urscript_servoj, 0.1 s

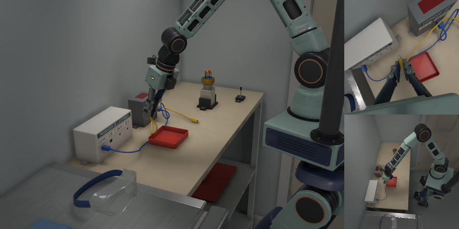R joints -2 30 35 114 -45 27 65, 494 259 112, 31 14 -94, 8 -99 -12, 11. Torso joints 358. Base. Camera -446 1107 652, 64 -66 -40, -72 -69 -2
servoj([-0.0333, 0.5217, 0.6050, 1.9979, -0.7882, 0.4673, 1.1348])
rq_move(235)
set_torso([0.358])
set_base([0.000, 0.000, 0.0000])

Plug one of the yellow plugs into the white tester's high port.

servoj([-0.0997, 0.7232, 0.6999, 1.7476, -0.7133, 0.7572, 0.9089])
rq_move(255)
set_base([0.000, 0.000, -0.0001])
